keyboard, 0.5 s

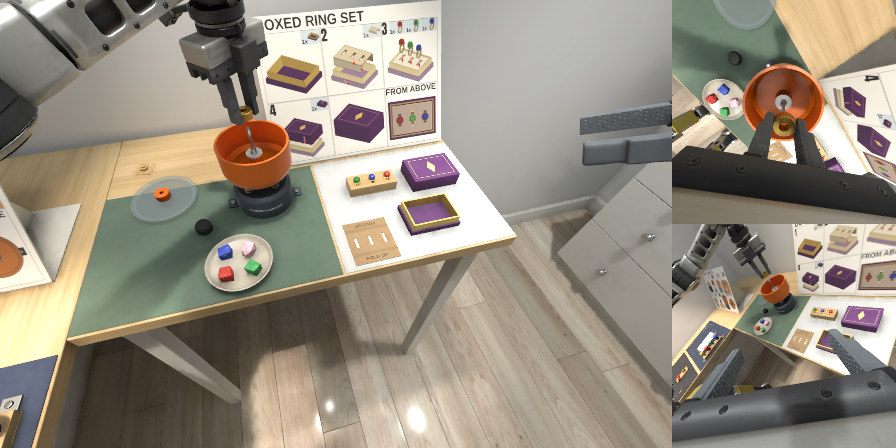R 269 193 270, -80 46 39, 54 28 79, 110. L -151 279 459, 1 100 0, 55 0 84, 27. Base. Camera 484, 0 78 62, 100 0 0

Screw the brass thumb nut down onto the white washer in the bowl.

L> f16 s2 x27
